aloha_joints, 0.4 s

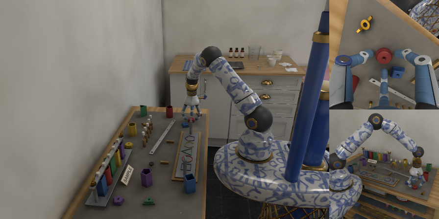R joints 35 45 -25 92 23 48 -160, 372 -408 925, 0 0 -100, -1 100 0, 55, tips 0 -36 146, 31 17 146, -30 18 146. Torso joints 590. Base. Camera 253 993 1681, 18 -88 -45, -98 -18 -4
[0.617, 0.784, -0.434, 1.600, 0.410, 0.844, -2.799, 0.39, 0.000, -0.036, 0.146, 0.031, 0.017, 0.146, -0.030, 0.018, 0.146, 0.590, 0.000, 0.000, 0.000]

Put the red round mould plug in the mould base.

[0.630, 0.814, -0.416, 1.602, 0.422, 0.808, -2.808, 0.40, 0.000, -0.037, 0.146, 0.032, 0.018, 0.146, -0.031, 0.019, 0.146, 0.590, 0.000, 0.000, 0.000]
